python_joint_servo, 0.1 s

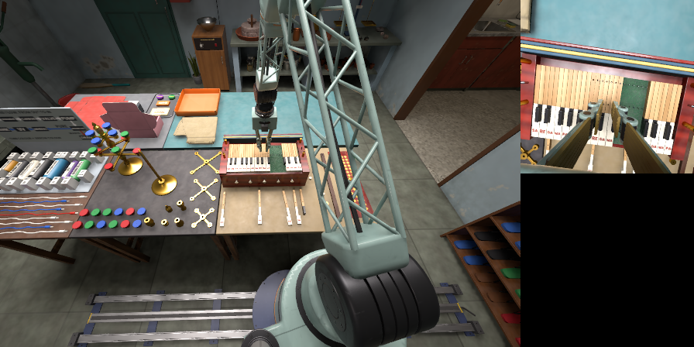R joints 4 53 107 0 20 12, 780 -46 200, 1 0 -100, -26 -97 0, 22. Torso joints 341. Base. Camera 50 189 1000, 56 -17 -81, -28 -96 0
arm.servo_j([0.061, 0.923, 1.869, -0.002, 0.343, 0.201])
arm.gripper.move(0.022)
torso.move(0.341)
base.move(0.000, 0.000, 0.000)

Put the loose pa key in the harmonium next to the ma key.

arm.servo_j([-0.001, 0.908, 1.933, 0.001, 0.301, 0.259])
